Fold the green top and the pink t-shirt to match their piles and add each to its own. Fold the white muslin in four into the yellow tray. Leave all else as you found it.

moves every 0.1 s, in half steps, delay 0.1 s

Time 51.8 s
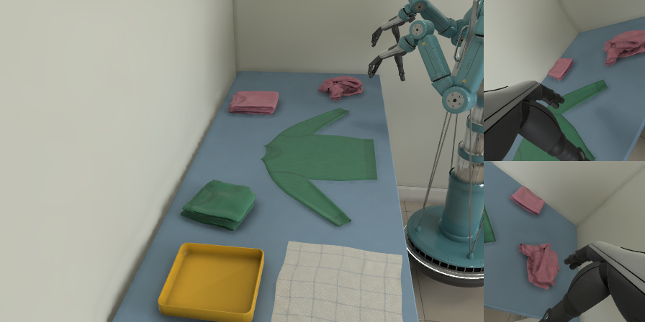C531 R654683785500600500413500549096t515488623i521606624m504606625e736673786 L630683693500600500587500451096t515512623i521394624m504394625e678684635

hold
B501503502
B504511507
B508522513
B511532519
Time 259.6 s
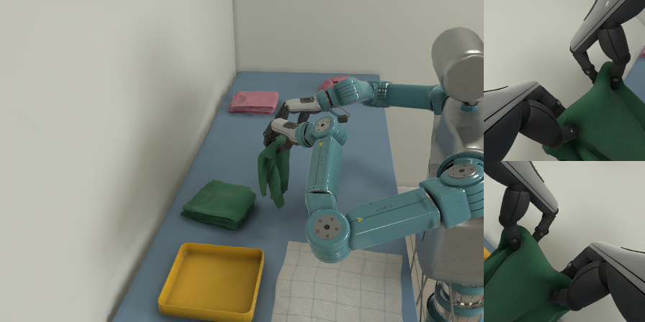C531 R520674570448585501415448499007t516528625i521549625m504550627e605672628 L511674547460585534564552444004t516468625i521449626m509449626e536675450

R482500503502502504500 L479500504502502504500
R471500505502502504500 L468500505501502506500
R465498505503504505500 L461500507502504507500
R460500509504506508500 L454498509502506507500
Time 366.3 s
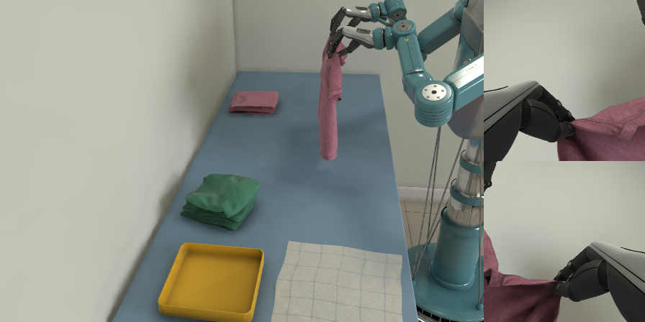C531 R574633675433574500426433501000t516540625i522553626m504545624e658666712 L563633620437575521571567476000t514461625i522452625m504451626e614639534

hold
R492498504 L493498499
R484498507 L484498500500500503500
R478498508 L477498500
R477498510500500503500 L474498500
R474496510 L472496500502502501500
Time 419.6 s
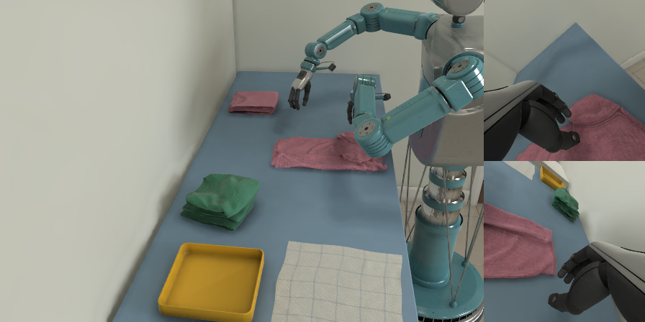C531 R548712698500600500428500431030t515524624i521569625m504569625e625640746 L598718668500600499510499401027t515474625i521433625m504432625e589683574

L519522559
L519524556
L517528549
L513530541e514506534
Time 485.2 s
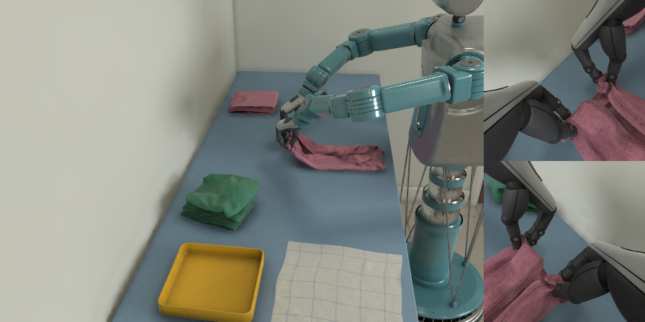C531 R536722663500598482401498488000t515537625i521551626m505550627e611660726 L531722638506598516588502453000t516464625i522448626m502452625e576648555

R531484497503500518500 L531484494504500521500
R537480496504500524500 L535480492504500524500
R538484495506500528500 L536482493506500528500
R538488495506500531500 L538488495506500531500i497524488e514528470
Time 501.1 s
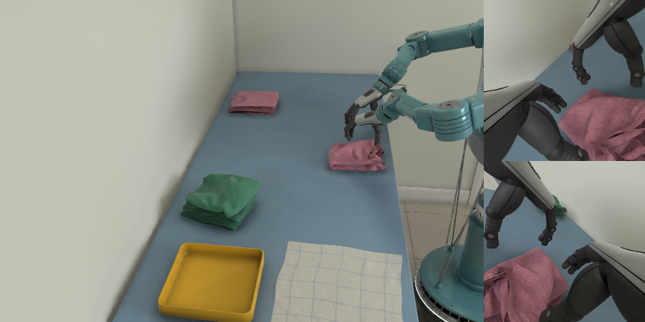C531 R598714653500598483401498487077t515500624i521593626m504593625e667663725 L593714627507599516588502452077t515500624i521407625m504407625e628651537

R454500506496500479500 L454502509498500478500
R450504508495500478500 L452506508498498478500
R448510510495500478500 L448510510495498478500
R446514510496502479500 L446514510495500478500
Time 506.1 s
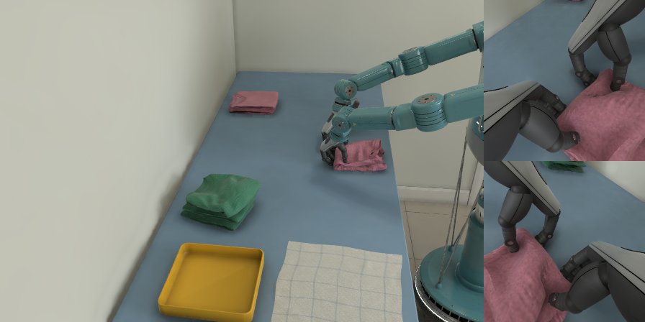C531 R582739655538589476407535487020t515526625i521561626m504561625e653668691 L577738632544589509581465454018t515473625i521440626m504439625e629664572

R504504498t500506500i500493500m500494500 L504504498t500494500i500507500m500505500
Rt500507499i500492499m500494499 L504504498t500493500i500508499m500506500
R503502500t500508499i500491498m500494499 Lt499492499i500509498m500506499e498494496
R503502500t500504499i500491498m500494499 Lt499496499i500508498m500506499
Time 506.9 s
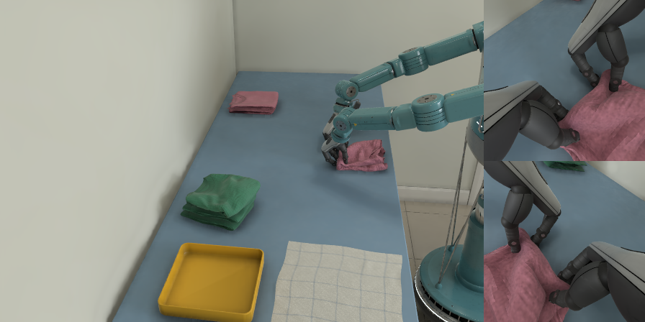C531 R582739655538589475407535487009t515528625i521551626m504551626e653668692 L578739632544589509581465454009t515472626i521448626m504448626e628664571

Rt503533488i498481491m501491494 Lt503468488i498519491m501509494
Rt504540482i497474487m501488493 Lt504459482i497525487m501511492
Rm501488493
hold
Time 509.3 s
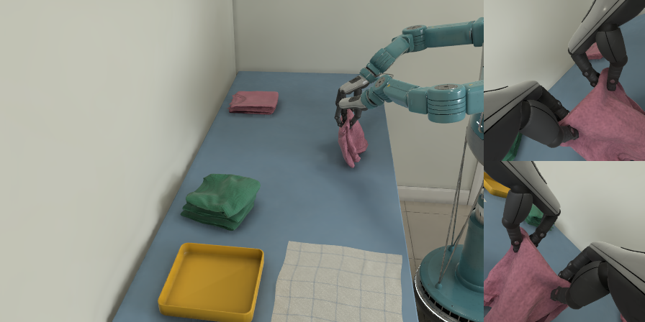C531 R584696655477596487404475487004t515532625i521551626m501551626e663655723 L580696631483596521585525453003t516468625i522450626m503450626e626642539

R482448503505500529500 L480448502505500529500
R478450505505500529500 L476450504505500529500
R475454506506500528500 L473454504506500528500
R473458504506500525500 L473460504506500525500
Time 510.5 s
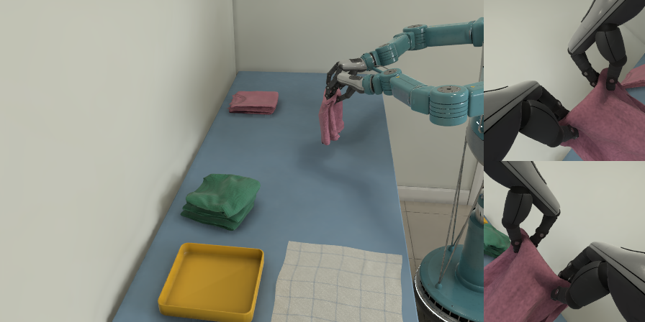C531 R572677657441581493421441484004t515533625i521551626m501551626e663655724 L567677634448581527568559456003t516467625i522449626m505449626e626643539

hold
hold
R500500500
L500498500
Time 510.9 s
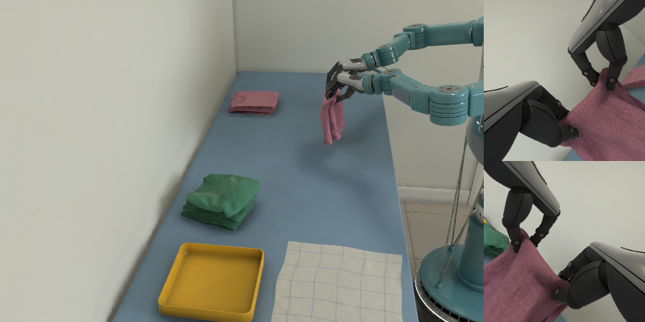C531 R572677657441581493421441484004t515533625i521551626m501551626e663655724 L567677634448581527568558456003t516467625i522449626m505449626e626643539

hold
hold
hold
hold
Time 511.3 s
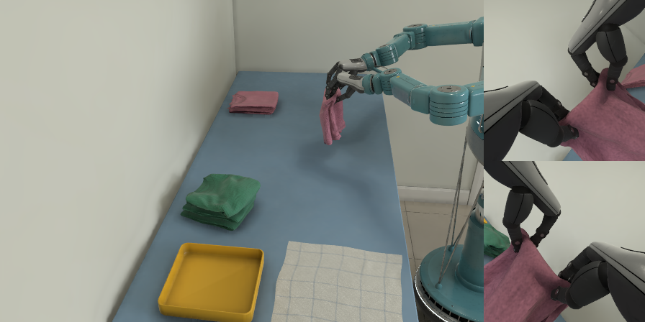C531 R572677657441581493421441484004t515533625i521551626m501551626e663655723 L567677634448581527568558456003t516467625i522449626m505449626e626643539

hold
hold
hold
hold
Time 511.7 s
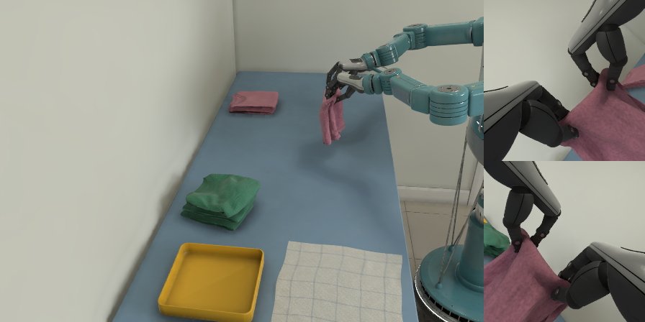C531 R572677657441581493421441484004t515533625i521551626m501551626e663655723 L567677634448581527568558456003t516467625i522449626m505449626e626643539

hold
hold
hold
hold
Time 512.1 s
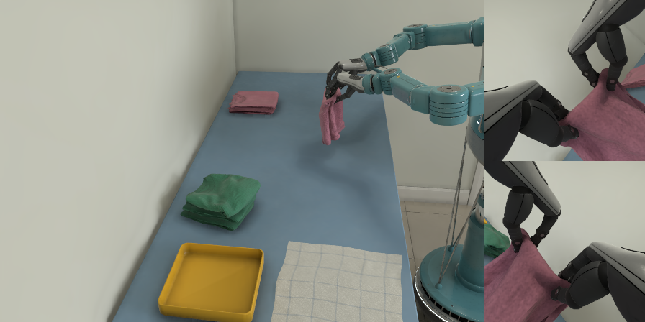C531 R572677657441581493421441484004t515533625i521551626m501551626e663655723 L567677634448581527568558456003t516467625i522449626m505449626e626643539

hold
hold
hold
hold
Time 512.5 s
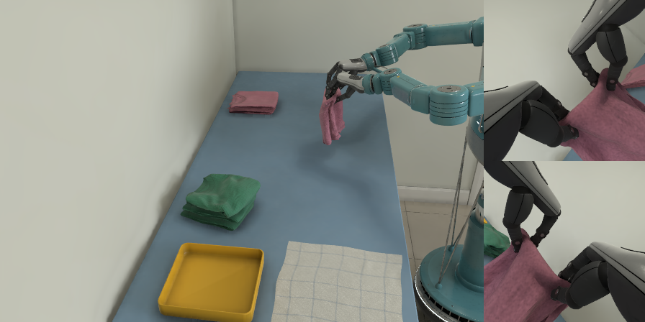C531 R572677657441581493421441484004t515533625i521551626m501551626e663655723 L567677634448581527568559456003t516467625i522449626m505449626e626643539

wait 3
R500498500 L501498498502500501500
Re497502503 Le498498496
Re495508503 L500498500e495500496
Re492512507 Le493508497
R499496502e492514507 Le494512495
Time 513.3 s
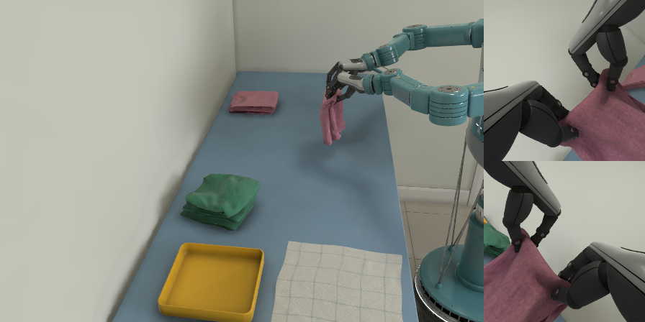C531 R572677657441581493421441484004t515533625i521551626m501551626e662656724 L567677634448581528568559457003t516467625i522449626m505449626e625643538

Re489518507 Le492514494
Re488518508 Le492516494
Re487522507 Le489520494
Re487520507 Le491518495
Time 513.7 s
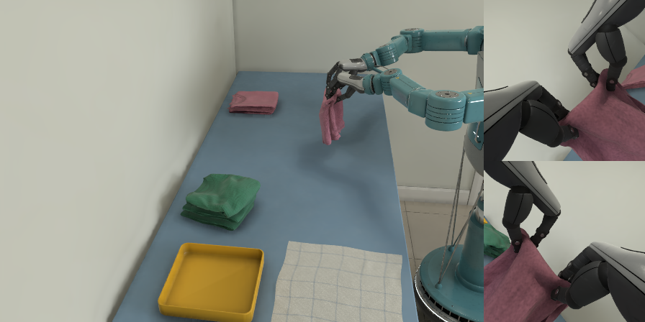C531 R572677657441581493421441484004t515533625i521551626m501551626e660661725 L567677634448581527568559457003t516467625i522449626m505449626e623647537

R502500501e488520506 Le491516495
Re491516505 Le493514497
Re492514504 L500500500e494514498
R500500500e493512502 L500502500e494512498
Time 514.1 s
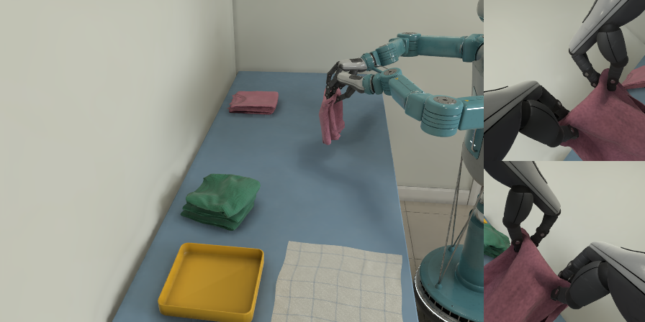C531 R572676657441581493421441484004t515533625i521551626m501551626e657664726 L567676634448581527568559457003t516467625i522449626m505449626e622650537

R500502500 L498502499
hold
hold
L501502498
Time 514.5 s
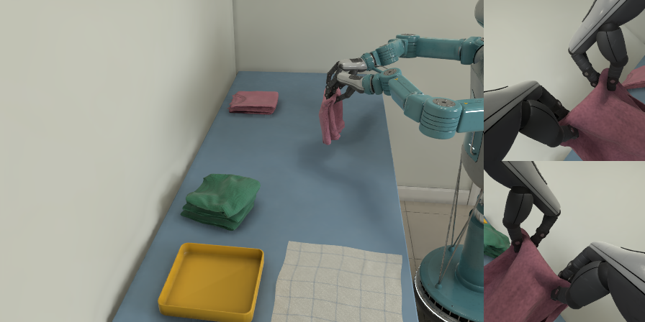C531 R572676657441581493421441484004t515533625i521551626m501551626e657665727 L567676634447581528568559457003t516467625i522449626m505449626e621651537

hold
hold
hold
L500500500
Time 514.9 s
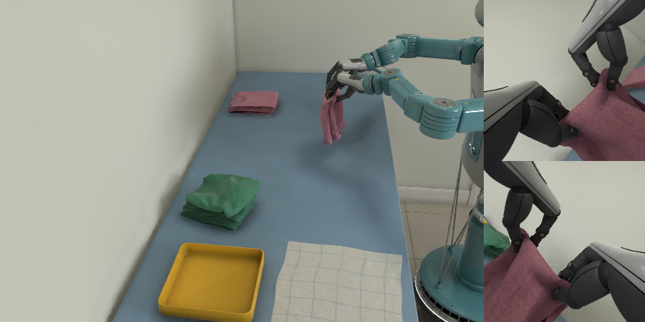C531 R572677657441581493421441484004t515533625i521551626m501551626e657665727 L567677633448581528568559457003t516467625i522449626m505449626e621651537

B502498500
B506492499
B511484498
B516476497
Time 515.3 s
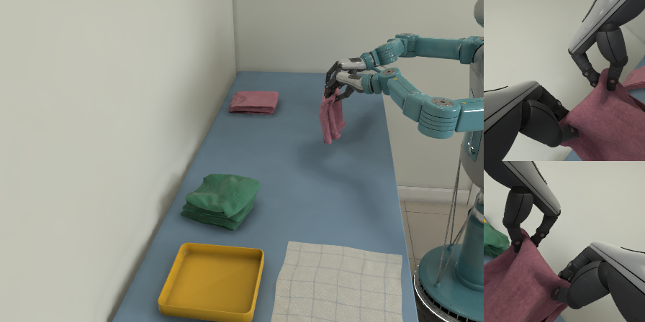C531 R570677660441581494421441484004t515533625i521551626m501551626e655665730 L566676637448581528568559457003t516467625i522449626m505449626e619651541

B520469497
B524463496
B528457495
B532452495
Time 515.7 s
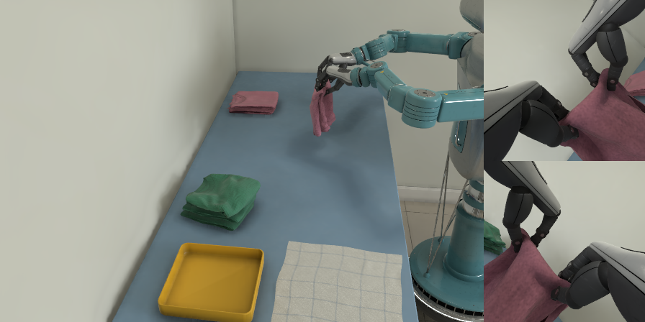C531 R564677680441581494421441485004t515533625i521551626m501551626e650665748 L559676657448581528567559456003t516467625i522449626m505449626e612651559

B535448495
B537445494
B537443494
B537442494
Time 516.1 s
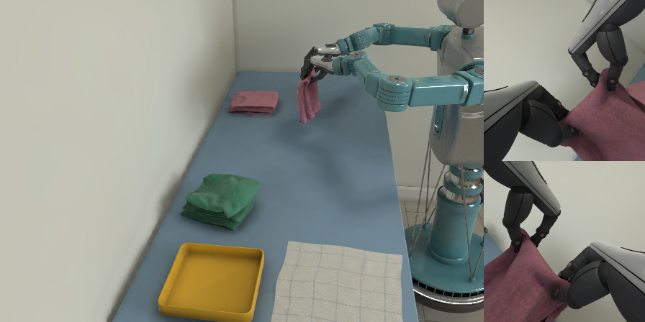C531 R554677709441581495420441486004t515533625i521551626m501551626e641665776 L549677686449581529567559455003t516467625i522449626m505449626e600651588

B537443494
B537445494
B535447494
B533451494
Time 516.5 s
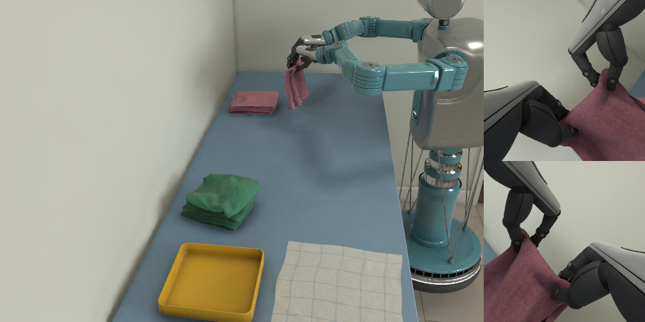C531 R544677743441581496420441488004t515533625i521551626m501551626e633665805 L538677720449581530566559453003t516467625i522449626m505449626e588651617

B530455495
B526461496
B522467497
B517474497
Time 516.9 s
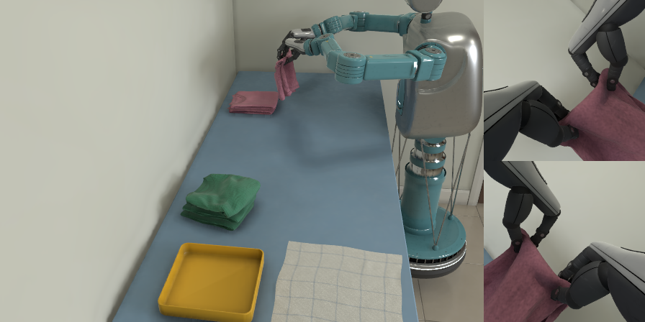C531 R538677761441581497420441489004t515533625i521551626m501551626e627665825 L532677738449581531565559452003t516467625i522449626m505449626e580651638

B512481498
B507489499
hold
hold
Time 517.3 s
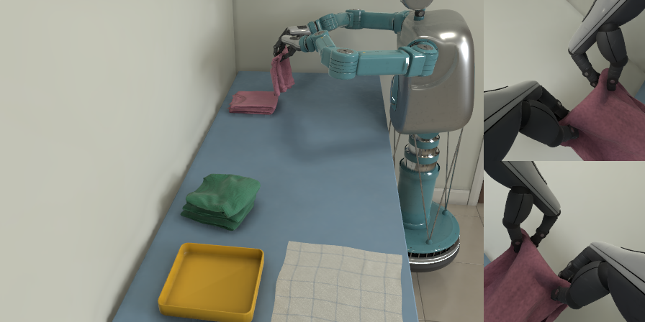C531 R536677768441581497420441489004t515533625i521551626m501551626e626665832 L530677745450581531565559452003t516467625i522449626m505449626e578651645

hold
hold
hold
hold
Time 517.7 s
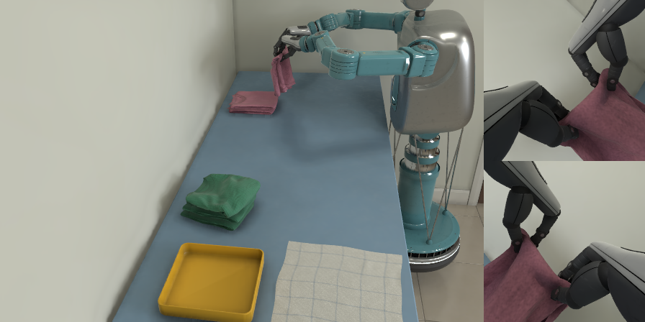C531 R536677768441581497420441489004t515533625i521551626m501551626e626665832 L530677745450581531565559452003t516467625i522449626m505449626e578651645

hold
R500500500
hold
L500500500
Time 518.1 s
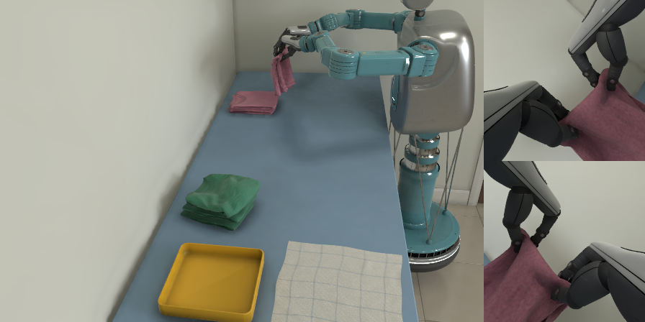C531 R536677768441581497420441489004t515533625i521551626m501551626e626665832 L530677745450581531565559452003t516467625i522449626m505449626e578651645

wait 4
R493498502 L493500502
R486498504500500503500 L486498504500500503500
R481498508501498506500 L482498506501498506500
R478498508502498507500 L482498506502498507500
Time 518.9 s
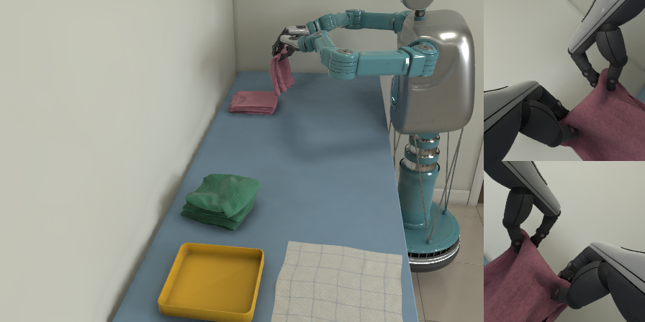C531 R533676769439579497421439488004t515533625i521551626m501551626e625665831 L527676746447579531564561453003t516467625i522449626m505449626e577652646

R474498510502498507500 L477498507502498507500
R471498510502498507500 L472498509502498507500
R467498512501498508500 L470498509501498508500
R466498514501498508500 L468498511501498508500
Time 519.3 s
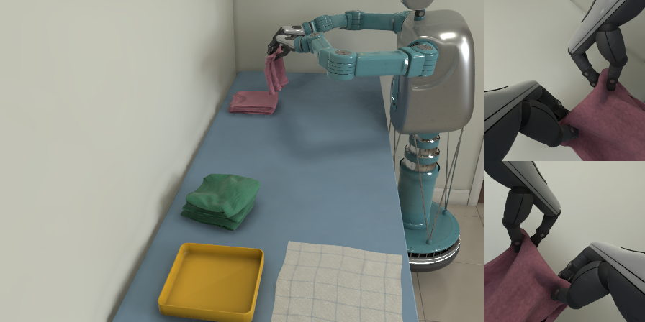C531 R527676771435576497425435486004t515533625i521551626m501551626e625667830 L521676748443576531561564454003t516467625i522449626m505449626e577653649

R463500514501498508500 L464498512502498510500
R459500516502498510500 L462498513502498510500e495506522
R456500516503498513500e492504491 L460500514501498511500e496508525
R455500518503496513500 L457500515503498513500e496512527
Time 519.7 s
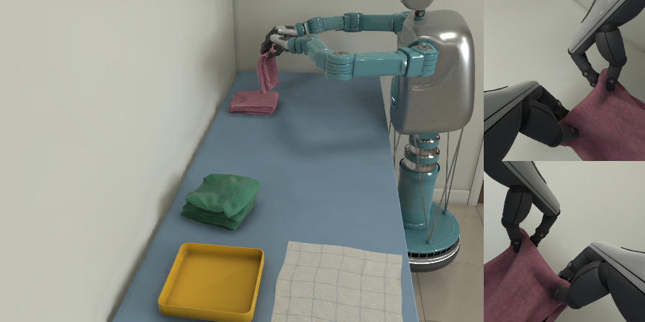C531 R519676774431572497429431484003t515533625i521551626m501551626e623668828 L514676750438572531558568456003t516467625i522449626m505449626e576655653

R455498518503496513500 L456502516503498513500
R455500518501498511500 L456502516503496513500
R454502519503498513500 L455502518503496513500
R454504519503498515500 L455502518504498514500
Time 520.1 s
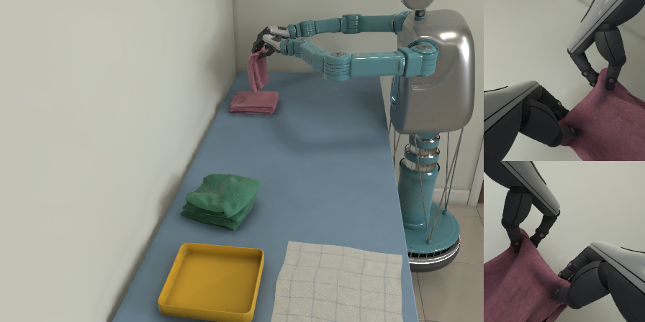C531 R508676778424565497436425481003t515533625i521551626m501551626e621669825 L503676755431565531552575459003t516467625i522449626m505449626e575659660

R454504519503500515500 L457504519503500515500
R455506520502500514500 L457508519503500515500
R455508520503500515500 L455508518503500515500
R457512519503500515500 L455510518503500515500e505524545
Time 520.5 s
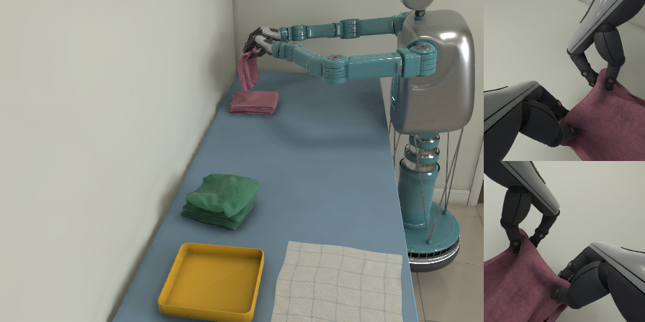C531 R499676781419558498443420480003t515533625i521552626m501551627e618675818 L495677758425558532545580460003t516467625i522449626m505449626e575665668

R457512519502500517500 L457514519503500515500
R458514520502502517500 L458518520505500517500
R463522517503502515500 L462524515503500515500
R469528513504502514500 L468528511503500515500
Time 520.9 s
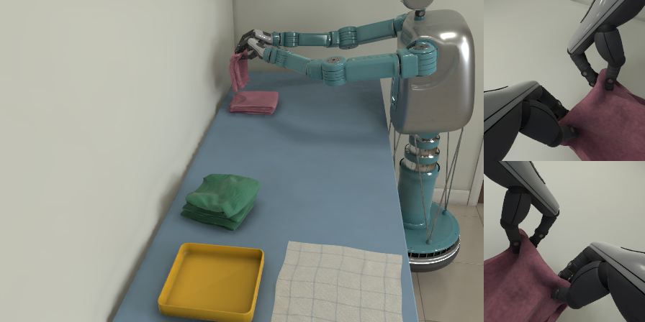C531 R490679785413549499452415478003t515533625i521552626m501551627e614682805 L486680762419549533536585462003t516467625i522449626m505449626e578671679

R477540510 L478536505
R485550506 L485546503500500503500
R496548502498500499500 L494546501498500499500
R508544499498500496500 L507544498498500496500
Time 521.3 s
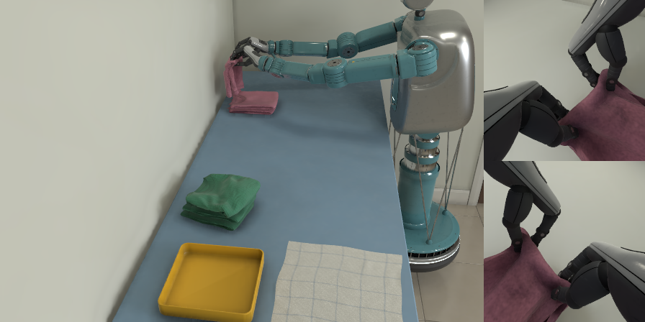C531 R487690786412547499454414478003t515533625i521552626m501551627e611684792 L483690763418547533534586462003t516467625i522449626m505449626e581676688

R518538499498502493500 L519540495498500493500
R527536499498502493500 L528538494499500492500
R535534495498500493500 L533534494501500493500
R538532495499500494500 L538534492499500494500
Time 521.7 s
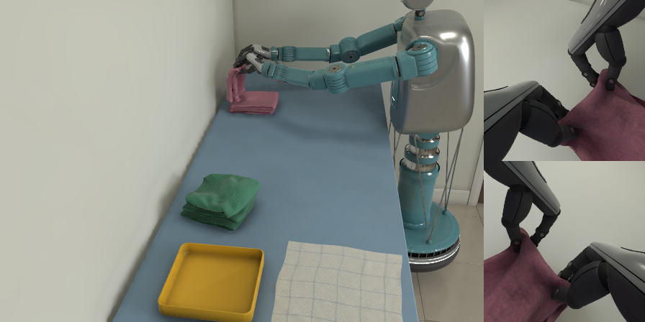C531 R493698785414552499450416479003t515533625i521552626m501551627e616693798 L489698762421551533539584462003t516467625i522449626m505449626e581681682

R538530495499500494500 L538530492498500493500e494512459
R536528493499500494500 L538528492
R535526495499498494500 L533524494498500496500
R532526495499498494500 L531526494499500494500
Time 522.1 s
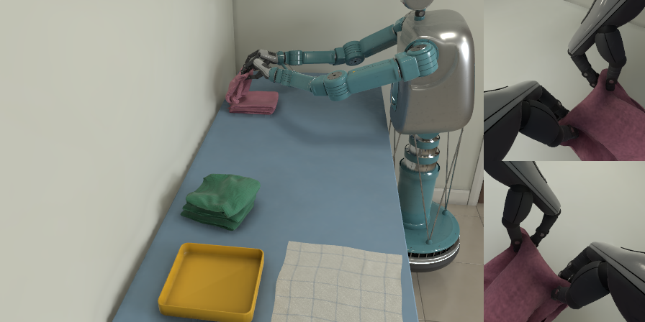C531 R500703784416555499447418479003t515533625i521552626m501551627e623699806 L495703760422554532541582461003t516467625i522449626m505449626e580684674

R528522494499500494500e522520518 L528522494499500494500
R525522494498500496500e520520511 L525522494499500494500
R521518496498500496500e517514511 L521520496498500496500
R520518498 L518518497498500496500
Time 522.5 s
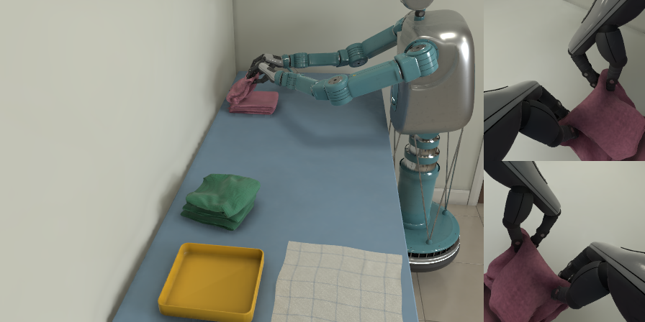C531 R506708782418558498444420480003t515533625i521551626m501551627e627702810 L501708759425558532545580460003t516467625i522449626m505449626e581686670

R517516498500500497500 L517516495
R514514498500500497500 L515514497500500497500
R508508499500500497500 L511508499
hold
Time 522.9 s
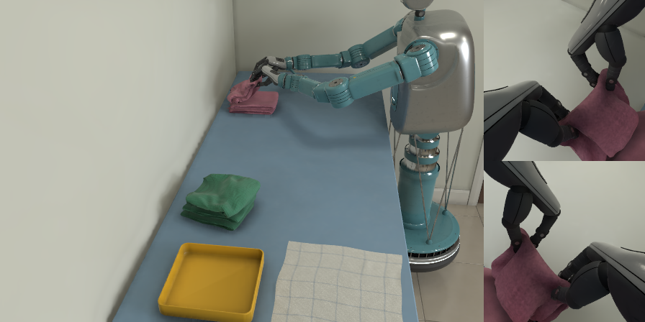C531 R508711782419559498442421480003t515533625i521551626m501551627e629704811 L504711759426559532546579460003t516467625i522449626m505449626e581688669

hold
L498500499
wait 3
R506504499 L504504498
R510508498 L510510498
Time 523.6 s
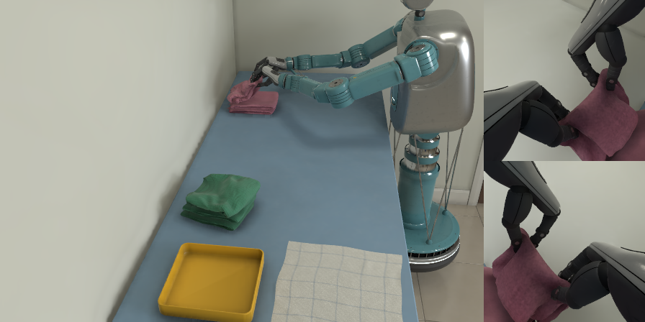C531 R509711782420559498442421480003t515533625i521551626m501551627e630704811 L504711759426559532546579460003t516467625i522449626m505449626e581688668

R515514497 L515514494500500497500
R517516495 L518518494
R521522494500500497500 L521520494e503506487
R522524492 L521522494
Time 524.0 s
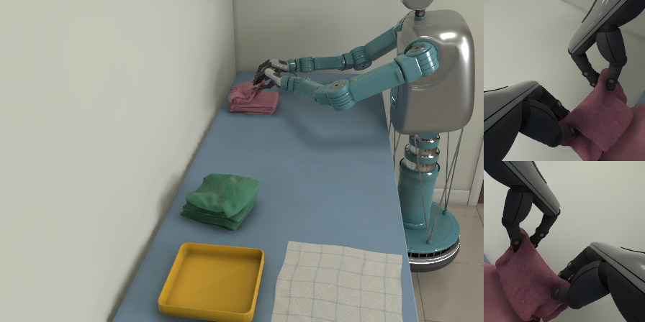C531 R513715781420560498441421480003t515533625i521551626m501551627e633707811 L508715757426560532547579460003t516467625i522449626m505449626e582690666

R522524495 L521522494
R522524495500500497500 L523526493500500497500
R522524495 L522524495498500496500
R524524496500500497500 L522524495498500496500
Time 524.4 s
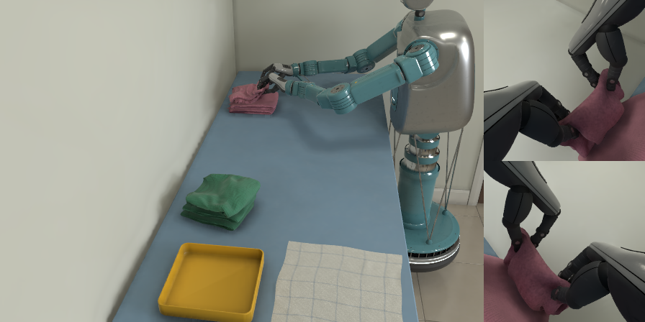C531 R517719779421561497440422480003t515533625i521551626m501551626e637711812 L512719756427561531548578460003t516467625i522449626m505449626e583693664

R522524498500500497500 L522524495500500497500
R521522496498500496500 L521524496501500496500
R520522498499500494500 L521524496499502494500
R518522497499500494500 L518520497498502493500
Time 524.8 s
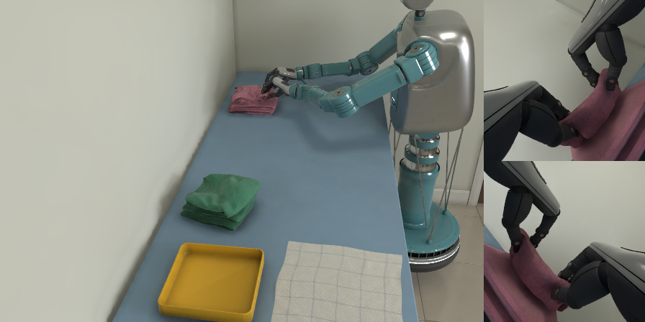C531 R521724779423564497438424481003t515533625i521551626m501551626e641713812 L517724756429563531551576460003t516467625i522449626m505449626e585695662

R515518497499500494500 L514516496
R511512499 L513514497498500496500e500498497
R506508499500500497500
hold
